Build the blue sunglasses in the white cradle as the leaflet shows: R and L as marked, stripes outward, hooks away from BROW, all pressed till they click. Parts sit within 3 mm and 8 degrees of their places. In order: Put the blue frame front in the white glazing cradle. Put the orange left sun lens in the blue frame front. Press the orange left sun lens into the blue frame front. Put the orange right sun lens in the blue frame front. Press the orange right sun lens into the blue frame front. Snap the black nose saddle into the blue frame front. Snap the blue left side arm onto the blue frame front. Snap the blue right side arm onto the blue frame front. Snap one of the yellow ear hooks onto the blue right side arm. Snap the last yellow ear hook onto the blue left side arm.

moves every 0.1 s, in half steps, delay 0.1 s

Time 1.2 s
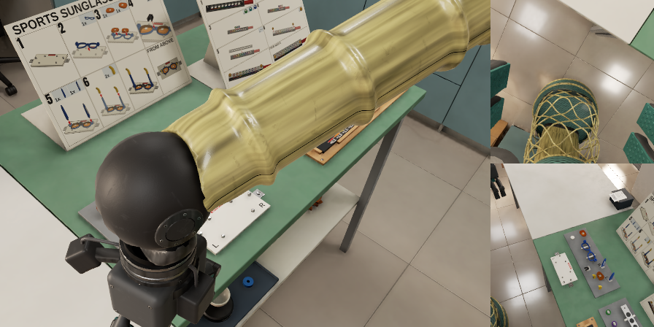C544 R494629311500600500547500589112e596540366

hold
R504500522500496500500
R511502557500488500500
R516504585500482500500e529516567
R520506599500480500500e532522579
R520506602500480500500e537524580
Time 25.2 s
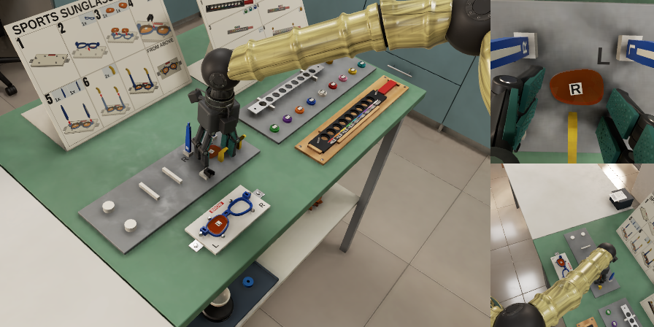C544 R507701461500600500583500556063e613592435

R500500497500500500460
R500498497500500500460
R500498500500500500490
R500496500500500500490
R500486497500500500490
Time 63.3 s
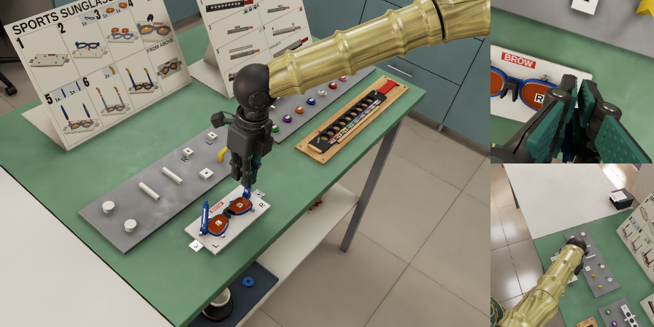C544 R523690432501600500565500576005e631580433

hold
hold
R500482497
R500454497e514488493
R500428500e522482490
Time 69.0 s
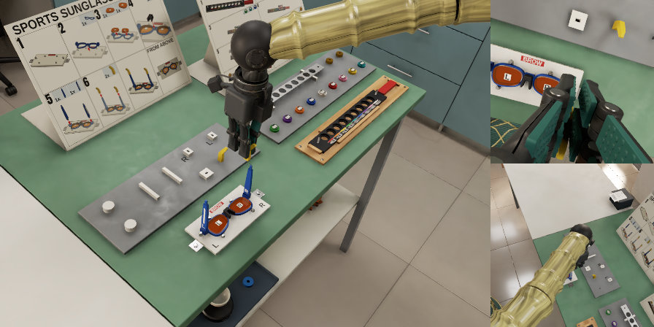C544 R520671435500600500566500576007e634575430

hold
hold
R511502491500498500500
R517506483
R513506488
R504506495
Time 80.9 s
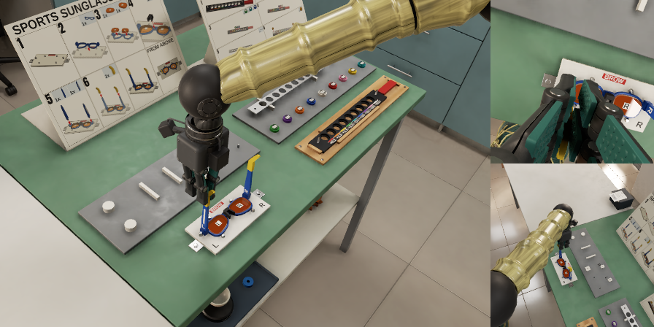C544 R500676406500600501565499576007e610570418

R500500500500500500540
R500500500500500500540
R500500500500500500540
R498498499500500500531
hold
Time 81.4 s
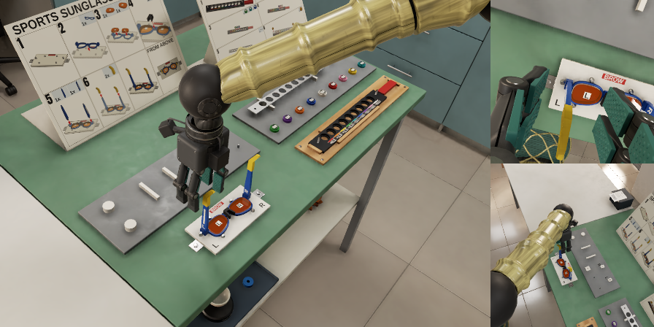C544 R500676406500600501565499576059e610570419

R501500498
hold
R500494500
R498464499e511492499
R503432497e522482496
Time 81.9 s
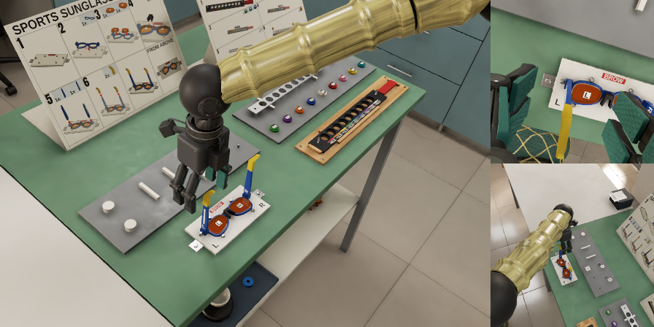C544 R500675406500600501565500576075e610569418

R515412495e536474489
R529408491e547470488
R546412487e560468492
R558424482e568472493
R555442482e561480494
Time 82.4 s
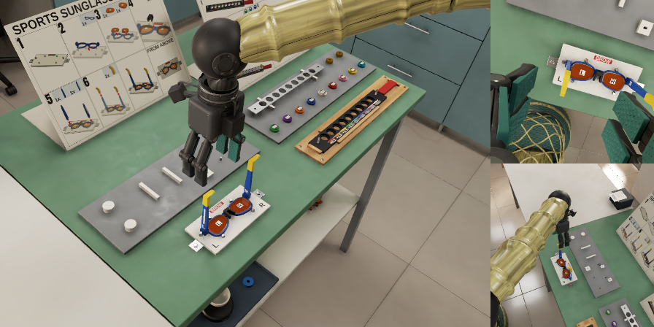C544 R506653404500600501565500576075e622562416

R544458486e548486497
R522478493e525492498
R508494497e506498500
hold
R498500499
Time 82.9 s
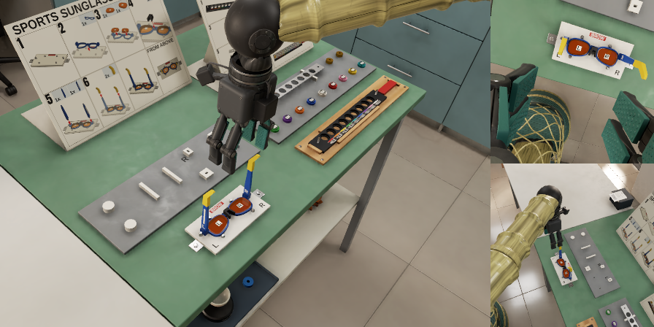C544 R516643401500600500565500576075e633559416

hold
hold
hold
hold
hold
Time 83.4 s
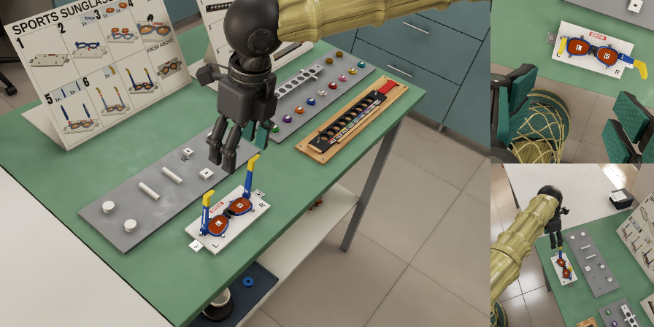C544 R516643401500600500565500576075e632559416

hold
hold
hold
hold
hold
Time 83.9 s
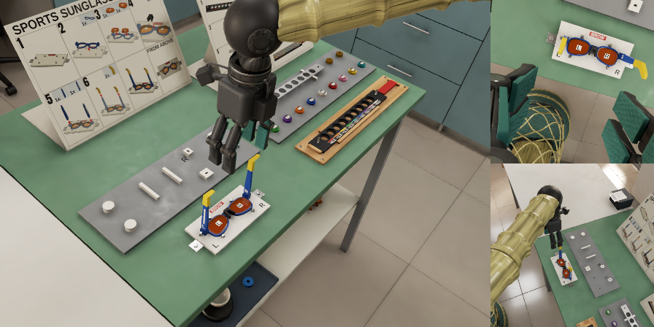C544 R516643401500600500565500576075e632559416

done
